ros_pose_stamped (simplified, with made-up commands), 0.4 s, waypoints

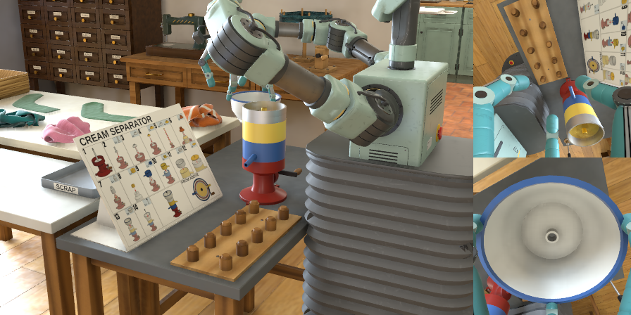R 585 -324 204, 0 0 -100, -82 -58 0, 142, tips 0 -91 140, 80 46 140, -79 46 140. L 372 256 382, 0 0 -100, 98 19 0, 67, tips 0 42 146, 36 -21 146, -36 -21 147. Base. Camera -325 1525 675, 45 -84 -32, -88 -47 0
right_pose: {position: {x: 0.5849, y: -0.3243, z: 0.2044}, orientation: {x: 0.889, y: -0.459, z: 0.002, w: 0.001}}
right_gripper: {position: 0.1421}
right_thumb: {thumb_x: 0.0000, thumb_y: -0.0910, thumb_z: 0.1404}
right_index: {index_x: 0.0798, index_y: 0.0455, index_z: 0.1398}
right_middle: {middle_x: -0.0795, middle_y: 0.0455, middle_z: 0.1403}
left_pose: {position: {x: 0.3716, y: 0.2562, z: 0.3821}, orientation: {x: -0.637, y: -0.771, z: 0.002, w: 0.002}}
left_gripper: {position: 0.0672}
left_thumb: {thumb_x: 0.0000, thumb_y: 0.0417, thumb_z: 0.1462}
left_index: {index_x: 0.0360, index_y: -0.0205, index_z: 0.1464}
left_middle: {middle_x: -0.0362, middle_y: -0.0206, middle_z: 0.1468}
base: {forward: 0.0000, left: 0.0000, turn_left: 0.000}

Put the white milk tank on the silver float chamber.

right_pose: {position: {x: 0.5370, y: -0.2432, z: 0.2723}, orientation: {x: 0.889, y: -0.458, z: 0.000, w: 0.001}}
right_thumb: {thumb_x: 0.0000, thumb_y: -0.0720, thumb_z: 0.1470}
right_index: {index_x: 0.0522, index_y: 0.0307, index_z: 0.1493}
right_middle: {middle_x: -0.0503, middle_y: 0.0290, middle_z: 0.1500}
left_pose: {position: {x: 0.3713, y: 0.2563, z: 0.3822}, orientation: {x: -0.637, y: -0.771, z: 0.002, w: 0.001}}
left_gripper: {position: 0.0677}
left_thumb: {thumb_x: 0.0000, thumb_y: 0.0419, thumb_z: 0.1463}
left_index: {index_x: 0.0363, index_y: -0.0202, index_z: 0.1464}
left_middle: {middle_x: -0.0365, middle_y: -0.0212, middle_z: 0.1468}
base: {forward: -0.0001, left: 0.0001, turn_left: 0.000}
